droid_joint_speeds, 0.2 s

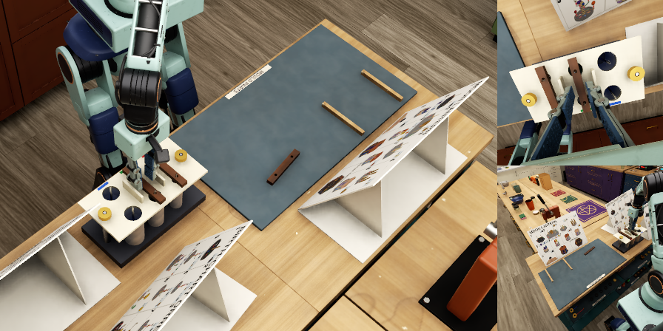R joints 14 34 -25 90 16 60 -52, 484 -282 154, -1 0 -100, 15 -99 0, 26. Torso joints 406. Base. Camera 1296 -801 1539, -41 42 -81, 62 78 9

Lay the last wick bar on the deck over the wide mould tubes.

[-0.13, -0.16, -0.07, -0.09, -0.06, 0.24, 0.31, 0.78, 0.000, 0.000, 0.000, 0.00]
